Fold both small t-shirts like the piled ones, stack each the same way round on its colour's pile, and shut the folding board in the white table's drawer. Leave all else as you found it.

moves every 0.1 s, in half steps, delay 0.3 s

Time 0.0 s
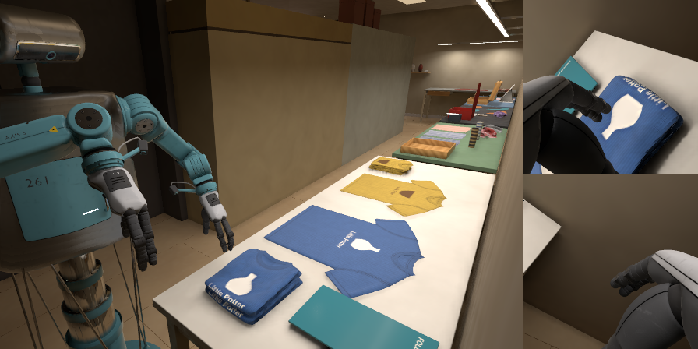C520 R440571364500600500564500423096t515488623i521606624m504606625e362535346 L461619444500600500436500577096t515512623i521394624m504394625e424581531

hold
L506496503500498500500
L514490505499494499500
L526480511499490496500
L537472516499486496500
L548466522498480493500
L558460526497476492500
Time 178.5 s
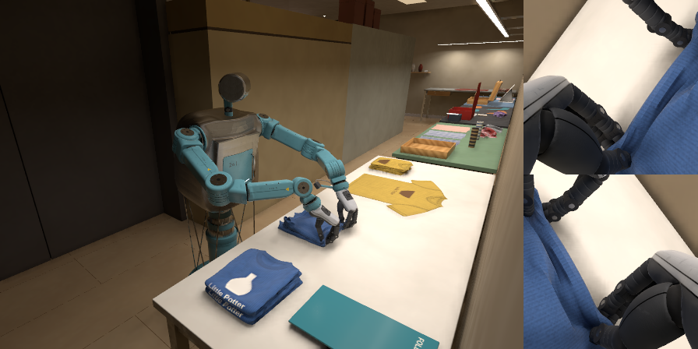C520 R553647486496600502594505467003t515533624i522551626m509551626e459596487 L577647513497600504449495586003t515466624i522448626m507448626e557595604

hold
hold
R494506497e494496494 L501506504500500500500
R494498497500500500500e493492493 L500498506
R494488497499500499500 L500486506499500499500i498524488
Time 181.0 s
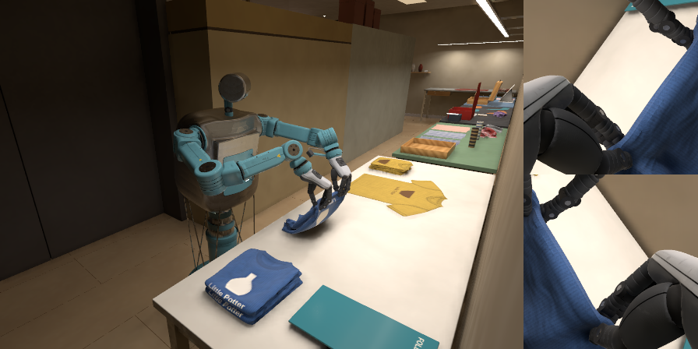C520 R546615491500600500594500467002t515533624i522550626m509551626e454583480 L570615518500600500449500586002t515466624i521449626m509449626e564582611

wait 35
R494494500 L499492504
R489486503 L494486509
R485478507 L490478513
R482474510 L488474516
R478466512 L485466519
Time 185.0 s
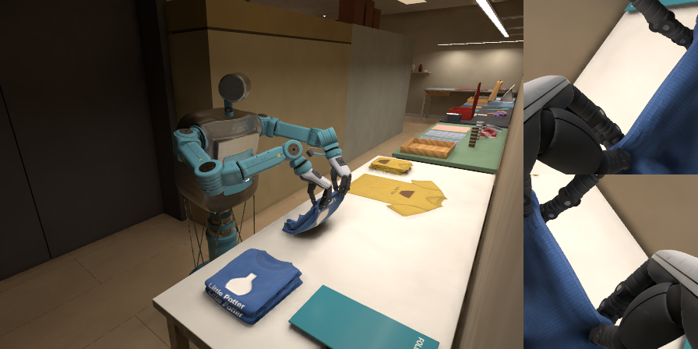C520 R545614492500600500594500467002t515533624i522550626m509551626e454583479 L570614518500600500449500586002t516466624i521449626m509449626e564582611

R475462515 L481462520
R473460516 L479460522
R473460516 L478460523
R473458516 L478460523
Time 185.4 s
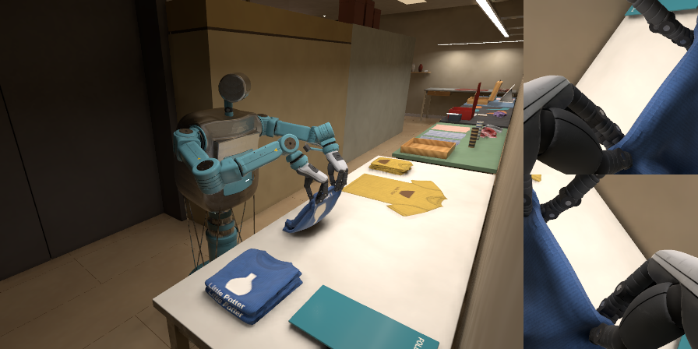C520 R541607495500600500594500467002t515533624i522550626m509551626e452580478 L566607522500600500449500586002t516466624i521449626m509449626e565579612

R472458517 L478460523e506474511
R471460519 L478460523
R471462519 L476460524
R471462519 L476462524
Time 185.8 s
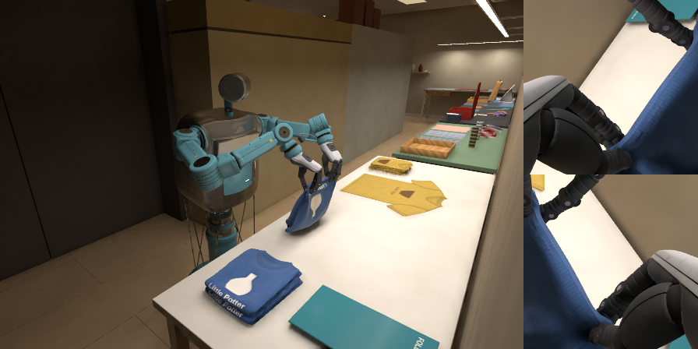C520 R537600499500600500594500467002t515533624i522550626m509551626e451577477 L561600526500600500449500586002t516466624i521449626m509449626e566575614

R471462519 L476462524
R471462519 L476462524
R472462517 L476460524
R475458515 L479458522
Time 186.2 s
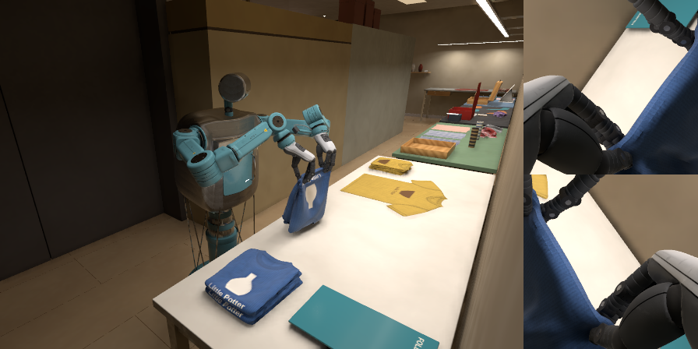C520 R531592503500600500594500467002t515533624i522550626m509551626e450573477 L556592530500600500449500586002t516466624i521449626m509449626e567571615

R479454513e500470500 L483456517
R483452512e501466501 L488454516
R487452507e503466503 L490452513
R490456504 L494456509
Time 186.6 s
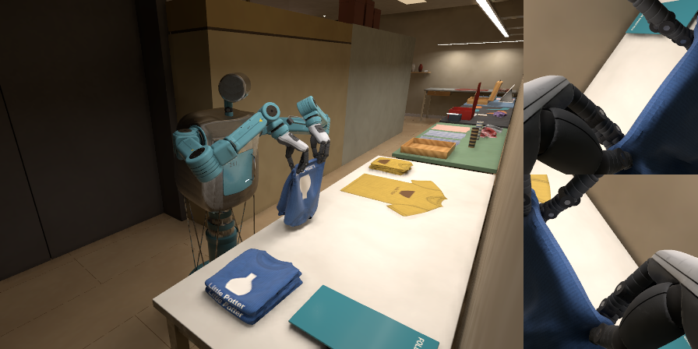C520 R526584507500600500594500467002t515533624i522550626m509551626e450568477 L551584534500600500449500586002t515466624i521449626m509449626e567567615

R490462502 L497462506
R493470502 L497470506
R494478500 L499478507
hold
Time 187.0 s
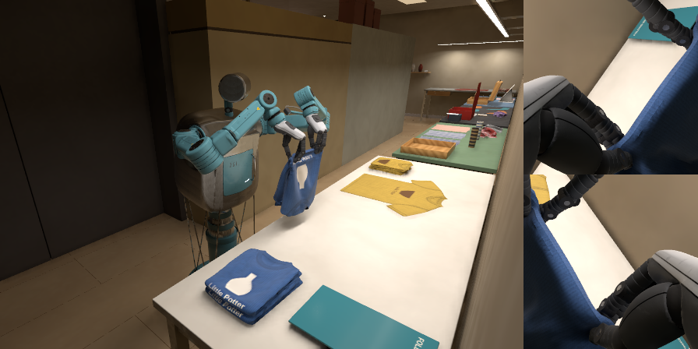C520 R524575509500600500594500467002t515533624i522550626m509551626e451562477 L549575536500600500449500586002t515466624i521449626m509449626e566562614

hold
L501498501
hold
hold
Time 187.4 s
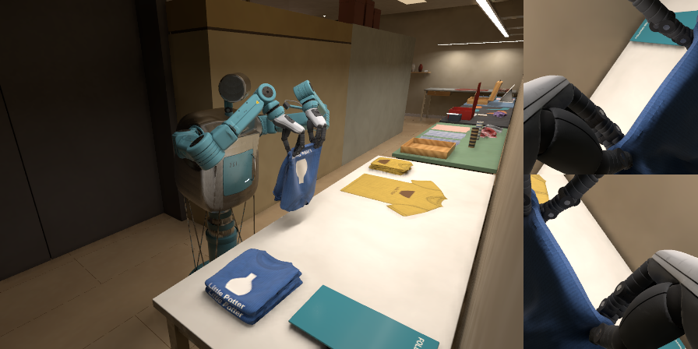C520 R524571509500600500594500467002t515533624i522550626m509551626e452561478 L548571536500600500449500586002t516466624i521449626m509449626e566560613

hold
hold
hold
hold
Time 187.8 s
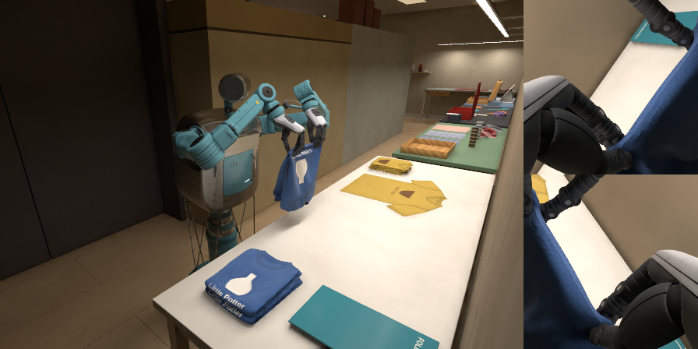C520 R524571509500600500594500467002t515533624i522550626m509551626e452561478 L548571536500600500449500586002t516466624i521449626m509449626e565560613

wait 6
B500496501
B498490504
B496483507
B495477509
B494471511
B493465513
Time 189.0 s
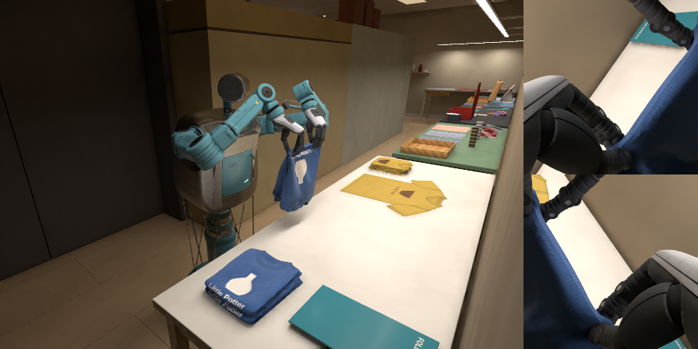C520 R522571508500600500595500468002t515533624i522550626m509551626e450561475 L546571535500600500448500586002t516466624i521449626m509449626e562560612

B492460515
B491454517
B490450519
R496498496 B489446521
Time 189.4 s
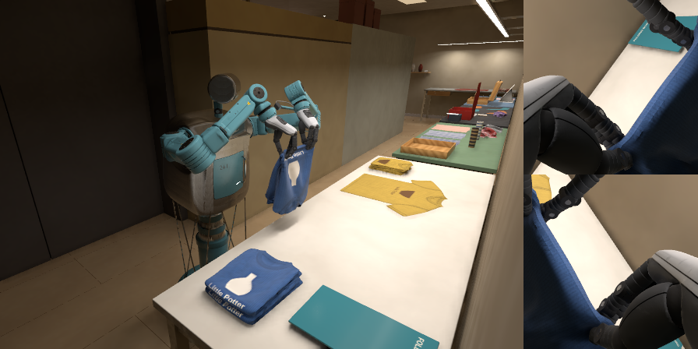C520 R514571501500600500596500472002t515533624i522550626m509551626e444561466 L537571529500600500445500584002t515466624i521449626m509449626e550560607

Lt504467485 B488442522
B487438523
B487435524
B487433525
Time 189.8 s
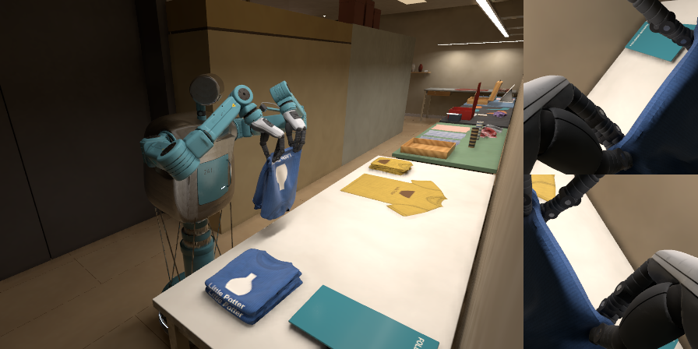C520 R501571490500600500598500478002t515533624i522550626m509551626e434560451 L523571520500600500440500580002t515466624i521449626m509449626e531560598

B487432526
B487431526
B487431526
B486431526
